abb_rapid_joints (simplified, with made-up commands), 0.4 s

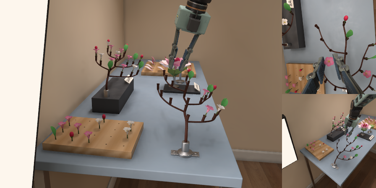R joints 26 21 -13 102 10 41 37, 483 -319 218, 26 -15 -95, -96 -17 -23, 25. Torso joints 403. Base. Camera 472 582 401, 14 -94 -31, -99 -15 1
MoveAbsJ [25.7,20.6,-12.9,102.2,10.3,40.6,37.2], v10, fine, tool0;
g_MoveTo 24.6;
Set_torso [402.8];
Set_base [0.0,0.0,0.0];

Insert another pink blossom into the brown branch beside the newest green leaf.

MoveAbsJ [27.7,19.0,-15.6,108.9,12.0,37.3,40.3], v150, fine, tool0;
g_MoveTo 22.6;
Set_base [0.0,-0.1,0.0];
